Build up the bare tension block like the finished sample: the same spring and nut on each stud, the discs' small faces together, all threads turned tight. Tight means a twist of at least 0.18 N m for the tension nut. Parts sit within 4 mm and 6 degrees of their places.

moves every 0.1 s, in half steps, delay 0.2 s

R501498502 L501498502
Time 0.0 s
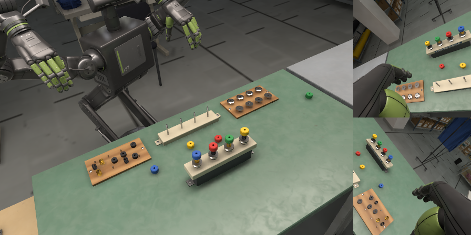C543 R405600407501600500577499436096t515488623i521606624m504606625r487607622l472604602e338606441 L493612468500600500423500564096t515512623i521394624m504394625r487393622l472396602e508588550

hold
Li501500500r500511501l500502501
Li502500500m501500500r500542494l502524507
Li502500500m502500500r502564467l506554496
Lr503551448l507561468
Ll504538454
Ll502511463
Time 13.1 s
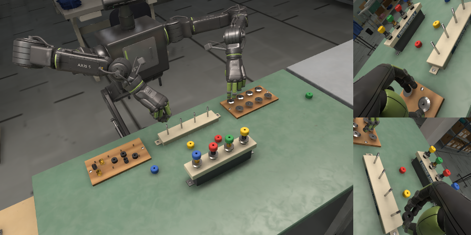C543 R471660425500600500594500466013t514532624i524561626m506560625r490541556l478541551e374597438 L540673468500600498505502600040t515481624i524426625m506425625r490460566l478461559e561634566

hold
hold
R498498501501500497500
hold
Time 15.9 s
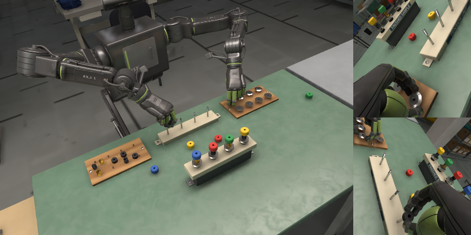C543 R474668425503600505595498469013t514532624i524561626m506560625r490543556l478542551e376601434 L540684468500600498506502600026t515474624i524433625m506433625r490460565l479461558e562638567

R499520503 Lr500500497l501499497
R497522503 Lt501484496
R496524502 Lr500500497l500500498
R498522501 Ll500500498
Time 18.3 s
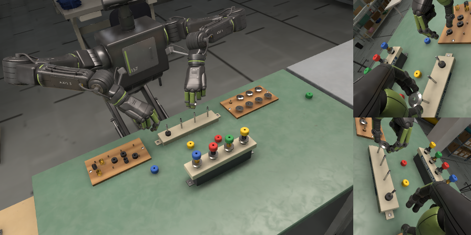C543 R453663414503600503597498475030t515524624i524570626m506569625r490540564l478540558e355611437 L495661439500600499520501598025t516473624i524434625m506434625r490457556l478459551e549620523

R420526463497490503500 L423492453498508501500
R433534471498492501500l500499501 L432494460498508501500
R457536482498492501500 L450496470498508501500
R480532494497492503500 L466498482500508500500
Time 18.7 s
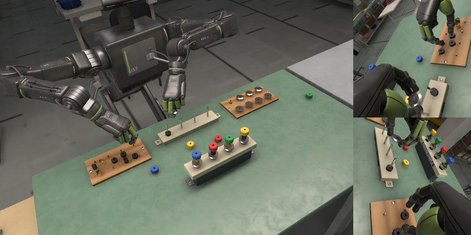C543 R435670406501600501598499482030t515524624i524570626m506569625r490540566l479539559e343622440 L478660428500600498526502597025t516473624i524434625m506434625r490457556l478459551e537619509

R496520502497494503500 L483500492500506500500
R502512504 L492502497498504501500
hold
hold
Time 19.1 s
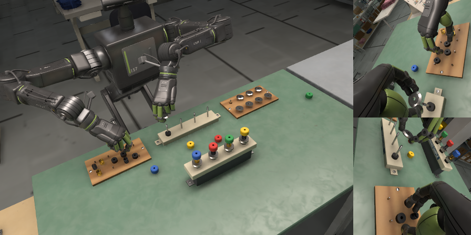C543 R433675405500600500599500486030t515524624i524570626m506569625r490540566l478539560e342624440 L473660425500600498530502595025t516473624i524434625m506434625r490457556l478459551e534620505

hold
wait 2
R502496504 L504496505
hold
hold
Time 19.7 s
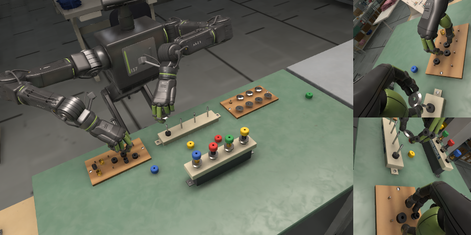C543 R433675405500600500599500486030t515524624i524570626m506569625r490540566l478539560e342624440 L472660425500600498531502595025t516473624i524434625m506434625r490457556l478459551e534620505

hold
R503504503500498500500 L501506502e500498500
R503510503 L503516501e499502498
R503520503 L505520502
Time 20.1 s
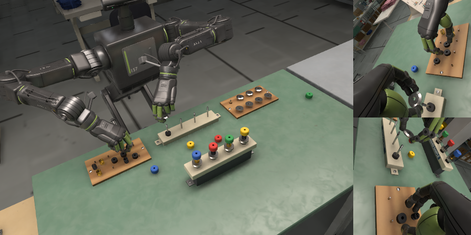C543 R433675405500600500599500486030t515524624i524570626m506569625r490540566l478539560e343624440 L473660425500600498531502595025t516473624i524434625m506434625r490457556l478459551e534620505

R502526504 L505522502
R501524502 L504520500
R499516503 L504520500
R499508503 L503516503
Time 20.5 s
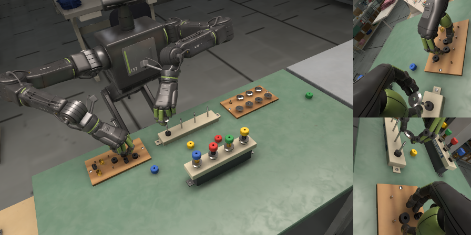C543 R433680405500600500599500487030t515524624i524570626m506569625r490540566l478539560e343625440 L474665425500600498531502595025t516473624i524434625m506434625r490457556l478459551e535622505

R502504504 L503512503
L502508504
R501498502t500504500i500494499m500496500 L501506502
R499496503500502500500 L499504503
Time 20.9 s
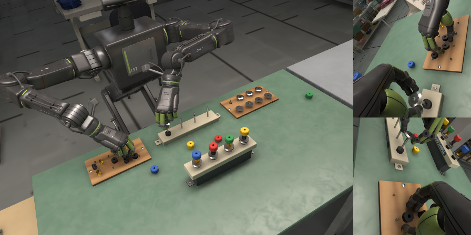C543 R433683405500600500599500487030t515524624i524570626m506569625r490540566l478539560e343625439 L474669425500600498531502595025t516473624i524434625m506434625r490457556l478459551e536624505

Rt500504500i499494500m500495500 L499504503
Rt500503500i499496500m500495500
R501498502t500503500i500496500
Rt500503500i500495500m501495500
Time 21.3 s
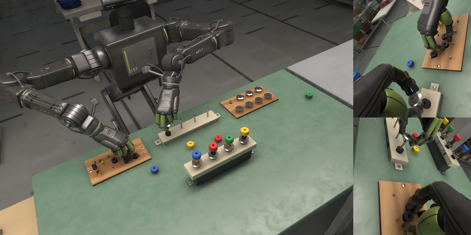C543 R433683405500600500599500486019t515529624i524563625m506563625r490540566l478539560e343626440 L474670425500600498531502595025t516473624i524434625m506434625r490457556l478459551e536625505

Rt500499500m501495500
Rt500503499i499499499m500499499 L501498502
Rt501511497i499497498m499497498r500500498l501501498 L501502502
Rt502519495i499495498m499495497r500500497 L501506502
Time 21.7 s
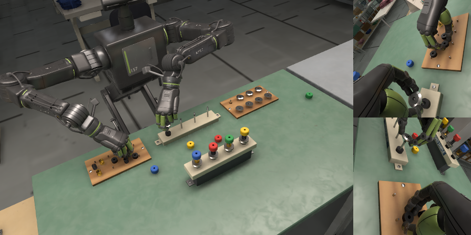C543 R433683405500600500599500486017t515528625i524560626m507560626r490540566l478539560e343625440 L474670425500600498531502595025t516473624i524434625m506434625r490457556l478459551e536625505

Rt502518495i499493498m500493497l501500497 L502512504
Ri499492498m500492497r500500497l501500497 L500516504
Ri499491497r500500497 L500518504
Rl500500498 L501520502
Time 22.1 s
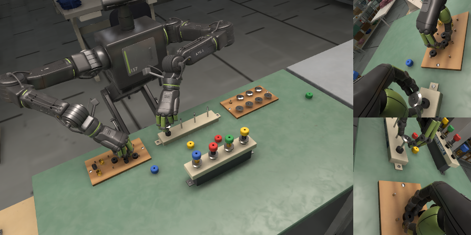C543 R433683405500600500599500486014t515532624i524561625m506561625r490540563l479539557e343626440 L474673425500600498530502595025t516473624i524434625m506434625r490457556l478459551e536626505

Rt501516495r500500497l500500498 L501522502
L501520502
Rr500501497l500501498 L501516502e499504498
L499510503e500500500
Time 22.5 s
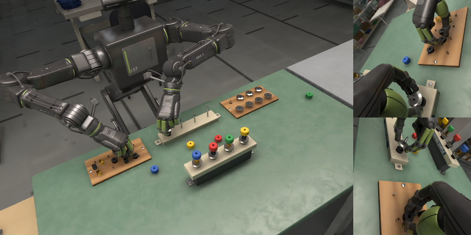C543 R433683405500600500599500486014t515532624i524560625m506561625r490540560l479540554e343626440 L474678425500600498531502595025t516473624i524434625m506434625r490457556l478459551e536629504

L499504503
Rm499491496r500501498l500501498 L502504504t501488497i499507498m500506498
L502502504500502500500t500496499i500502499m500502499
Lt500501500i500499500m500499500
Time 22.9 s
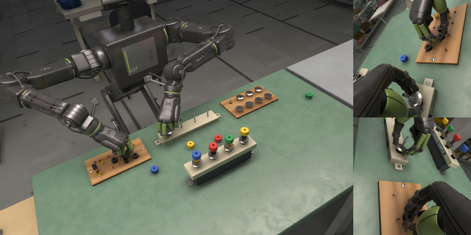C543 R433683405500600500599500486014t515532624i524560625m506561625r490541558l479540552e343625440 L474680425500600498531502595025t516473624i524434625m506434625r490457556l478459551e536629504

Rr499502499l500501500 L501496502t500503500i500497500m500497500
L501494502t500505500i500495500m500495500
R501494502 L499488503500498500500t500506500i500492500m500493500r500502504l500500503
R501486502 L499480503t500504500i500494500m500495500r500501503l500501503
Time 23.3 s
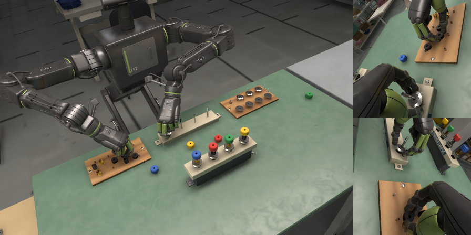C543 R433683405500600500599500486013t515532624i524560625m505560625r490543556l478542551e343625440 L474680425500600498531502595030t515476624i524432625m506431625r490457556l478459551e536629504

R502466504 L502460504i500497500r500502507l501502506
R502446504 L503438503r500501504l500501504
R511424506498502501500e504486500 L511418506r500500504l500500503
R523414514500504500500e514472498 L523414514r500500502l500500502
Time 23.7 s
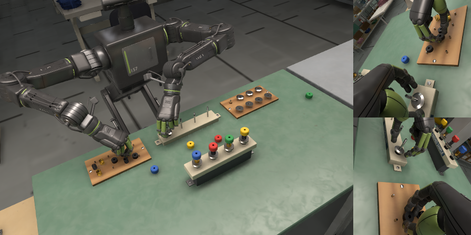C543 R433676405500600500599500486013t515532624i524560625m505560625r490543556l478542551e343624440 L474672425500600498530502595040t515481624i524425625m506426625r490459562l478460556e536626505

R551434528500506500500e533458490 L554442524r500500502
R579462540500506500500 L583478536
R593482549500506500500 L596502541r500500502l501500501e556514563
R593488549500506500500 L597510542r500501501e553516566
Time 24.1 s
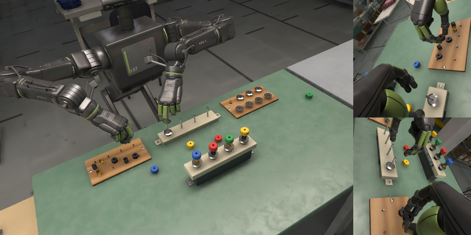C543 R443663410500600500598500482013t515532624i524560625m505560625r490543556l478542551e350616438 L485660429500600498530502595041t515481624i524425625m506426625r490459565l478460558e542622513

R592490549500506500500 L595510541r500501501e546518565
R591490548500506500500 L593508542l500501501e542522567
R592490549499506498500 L593510542e538524566
R593488547499506498500 L595510541e533524566
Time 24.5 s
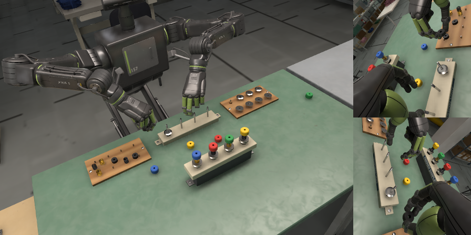C543 R461661419499600500598501478013t515532624i524560625m505560625r490543556l478542551e366604435 L503662437499600498530502595041t515481624i524425625m506426625r490460566l479460559e552626527

R587490545500506500500e588468501 L596510541e528524564
R577492541500508500500e577486497 L596510541e523522562
R555496531499508498500e554506489 L594510540500500500500e519520557
R535498520499506498500e532526479 L589510539e514518553
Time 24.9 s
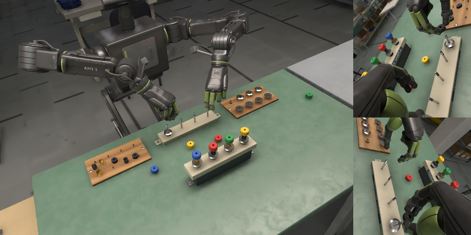C543 R481660429499600500596501474013t515532624i524560625m505560625r490543556l478542551e384597435 L524665445499600498531503595041t515481624i524425625m506426625r490460566l479461560e559631541

R517500510e517530479 L581518536e511520545
R508502503499502498500e510520487 L570528530e507522536
R501500502e504510494 L546530519e503518523
L519530509
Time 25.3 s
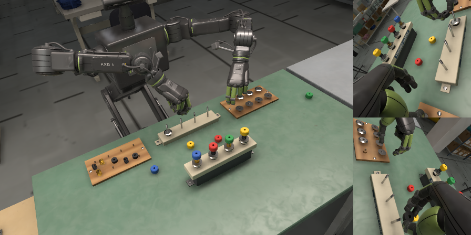C543 R488660432500600500595500470013t515532624i524560625m505560625r490543556l478542551e389601432 L543669454499600497531503595041t515481624i524425625m506426625r490460566l479461560e561635552

R496498502500500500500 L503522503
L498512501
L498504501
hold
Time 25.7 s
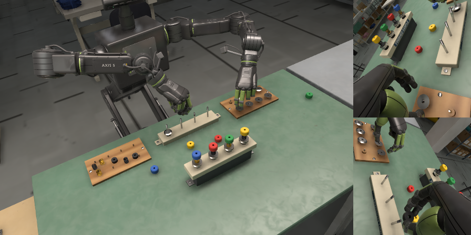C543 R488660432500600500595500469013t515532624i524560625m505560625r490543556l478542551e389602432 L548675455499600497530503595041t515481624i524425625m506426625r490460566l479461560e561638554

hold
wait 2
L496496500
R496498500 L493496499
hold
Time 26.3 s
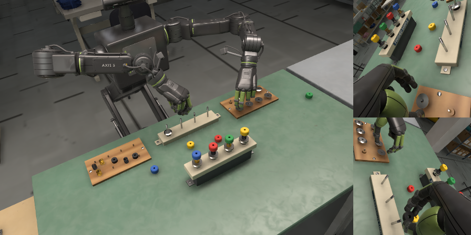C543 R488660432500600500595500469013t515532624i524560625m505560625r490543556l478542551e389602432 L548675455499600497530503595041t515481624i524425625m506426625r490460566l479461560e561638554

R496500500 L496498500
hold
hold
R498504501 L498504501
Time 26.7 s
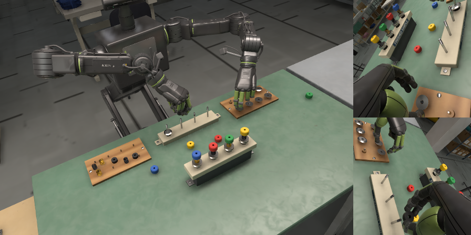C543 R488660432500600500595500469013t515532624i524560625m505560625r490543556l478542551e389602432 L547675455499600497530503595041t515481624i524425625m506426625r490460566l479461560e561638553

R496510502 L500512500
R497516503 L500522500
R498518501 L500528500
R498516501 L498524501
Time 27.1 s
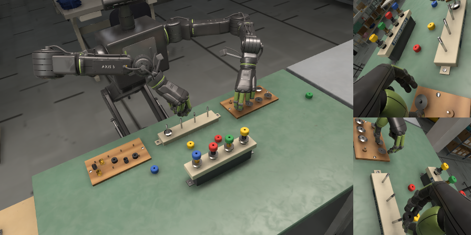C543 R488663432500600500595500469013t515532624i524560625m505560625r490543556l478542551e389602431 L548678455499600498530503595041t515481624i524425625m506426625r490460566l479461560e561639553

R498514501 L498516501
R498510501 L498508501
R496508502 L498504501
R497506503
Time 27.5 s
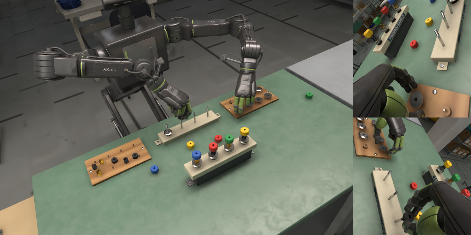C543 R488666432500600500595500469013t515532624i524560625m505560625r490543556l478542551e390603431 L548683455499600498530503595041t515481624i524425625m506426625r490460566l479461560e562641554

Lt500496500i500505500m500505500
R498500501 L498498501500502500500
Lt500496500i500505500
L496496502500502500500t500497500i500505500m500505500
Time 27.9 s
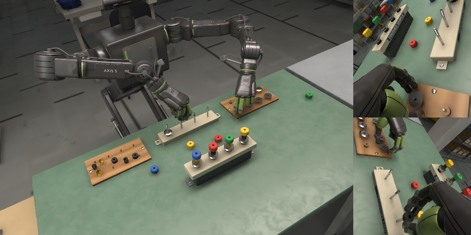C543 R488667433500600500595500469013t515532624i524560625m505560625r490543556l478542551e390604431 L548683455499600497531503595034t515478624i524429625m506429625r490460566l479461560e562641554

Lt500497500i500505500
Lt499497500i500505500m500505500
Lt499500500i499501500m500501500
R498498501 Lt500494499i499503499m500503499r500500499l500499499
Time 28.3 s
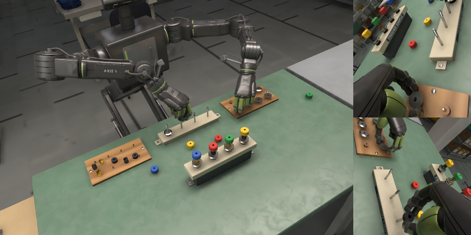C543 R488667432500600500595500469013t515532624i524560625m505560625r490543556l478542551e390604431 L548683455499600497532503595028t515476624i524434626m506433625r490460566l479461560e562641554

R498502501 Lt502487497i499506498m500506497r500500497l501500497
R498506501 Lt502482495i499508497m499508496
R498512501 Li499508498m499508497r500500497l501499497
R499516503 L498498501t501483496i499509498m499509498r500500497l501500497
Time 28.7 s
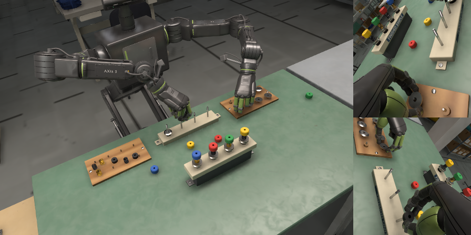C543 R488668432500600500595500469013t515532624i524560625m505560625r490543556l478542551e390604431 L548683455499600498532503595025t515474624i524435625m506434625r490460564l479461557e562641554

R497520503 Lr500500497l501500498
R496522502e501514493 Lm500509497r500500497l500500498
R496524502e503518492 Lr500500497l500500498
R498522501e503516492
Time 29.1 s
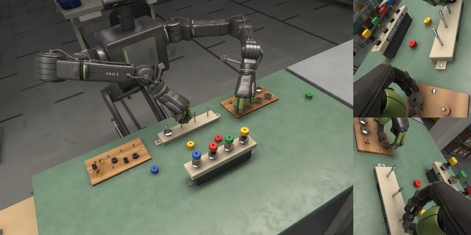C543 R488672432500600500595500469013t515532624i524560625m505560625r490543556l478542551e391606430 L548683455499600497532503595025t515474624i524435625m505434625r490460560l479461555e562641554

R498522501e506512493 Lr500499498l500499498
R498520501e504512494
R498516501
R496510502 Lt501483495r499499499l500499499
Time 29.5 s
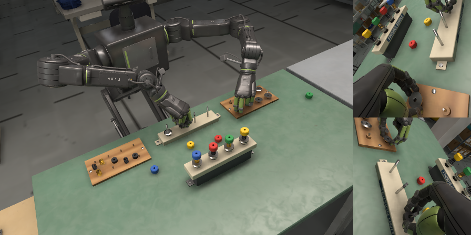C543 R488677432500600500595500469013t515532624i524560625m505560625r490543556l478542551e392608428 L548683455499600497532503595025t515474624i524435625m506434625r490460558l479460552e562641554

R498506501 L498494501
R498504501t501512496i498494498m500494497 L498488501
R498502501500502500500t500504499i499498499m500498499 L498470501r500499499l500499499
R498496501t500499500i500501500m500501500 L499452503t501487497i498509498m500508498e499480498
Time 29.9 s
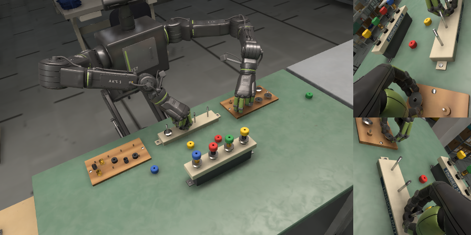C543 R488680432500600500595500469013t515531624i524560625m505560625r490543556l478542551e392609428 L547682455499600497532503595018t516469623i524436625m506436625r490459557l478459551e562641553

R496490502t500497500i501503500m500503500e499504498 L491426500e497466493
R496480502t500495500i501505500m500505500 L477414493t502485495r500499499
R498460501t500493500i500508500m500508500r500498504l501498503 L450434480t502483495m500506498
R497436499t500496500m501507500l500499503 L423460468
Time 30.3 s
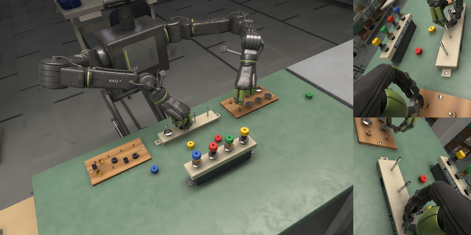C543 R488678433500600500595500469020t515528624i525563625m505564625r490543556l478542551e391609428 L546668454499600497532503595017t515470624i524438625m506438625r490458556l478458551e561635552

R486420493500494500500m501503500r500498507l500499504 L408482464
R471416484500488500500r500500504l500499502 L406490465e485478452
R443444470500480500500i499500500r500500504l501498504 L406492465
R416484458500472500500 L405490463
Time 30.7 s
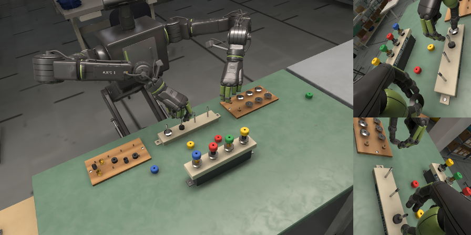C543 R484661430500600500597500475030t515524624i524569625m506570625r490541563l478540555e386605430 L526663446499600498532502595017t515470624i524438625m506438625r490457555l478458550e559630542

R406506450502470499500r500500502l501499503e411534502 L404492461498498501500
R405512448500470500500r500500502e421520513 L407492462
R407510451500468500500e429514518 L409492466
R407512453500468500500r500499501l500500501e438528514 L409492468
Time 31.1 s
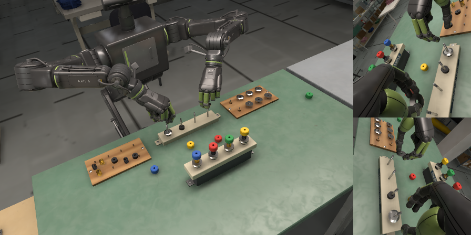C543 R466662420500600500600500493030t515524624i523569625m506569625r490541565l479539559e368611431 L508662438499600497531503595017t515470624i524438625m506438625r490457555l478458550e553626529

R407512451498468501500e446536511 L409492466
R407514451499468503500e456530510 L410492465
R409512452500468500500e465524511 L416492467
R412512453500470500500e473526508 L426494471
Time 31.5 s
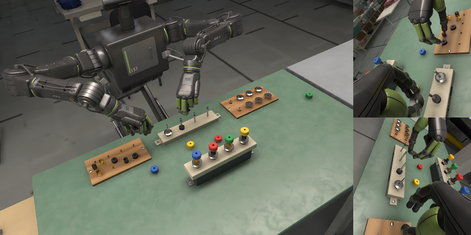C543 R444665408500600500598500519030t515524624i523569625m506569625r490540566l478539560e355618434 L486660429499600498531503595017t515470624i524438625m506438625r490457555l478458550e544622515

R418518457498470501500 L445496480
R430526465498468501500e494510501 L465498489
R455532478499470503500 L482500495
R481530491499472503500 L493500499t503483494
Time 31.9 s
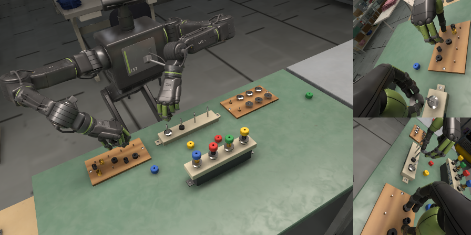C543 R428670400501600500592499538030t515524624i523569625m506569625r490540566l478539560e351622435 L475660425499600498531502595017t515470624i524438625m506438625r490457555l478458550e535620506

R496524500499480503500
R499512503500486500500 L499500503
R499504503
hold
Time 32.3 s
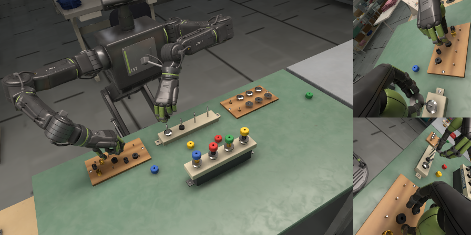C543 R426675398500600500585500553030t515524624i523569625m506569625r490540566l478539560e353623433 L474661425499600497531503595017t515469624i524438625m506438625r490457555l478458550e535620506

hold
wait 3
R503496503 L504498505
hold
hold
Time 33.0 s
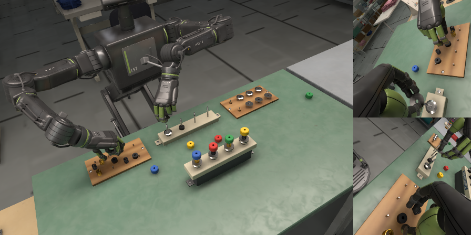C543 R426675398500600500585500553030t515524624i523569625m506569625r490540566l478539560e354623433 L474661425499600497531503595017t515469624i524438625m506438625r490457555l478458550e535620506

hold
L501496502505498498500
L500494500512498497500
L498492496518500496500
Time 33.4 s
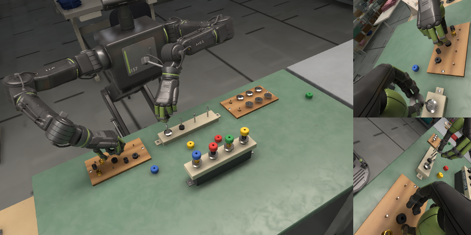C543 R426675398500600500585500553030t515524624i523569625m506569625r490540566l478539560e354623433 L475661425499600499531501595017t515469624i524438625m506438625r490457555l478458550e534620505

L497490493524500496500
L496492491526500495500
L498496495524500496500t502482494i499507498m500505499
R502496504 L499498498518500496500
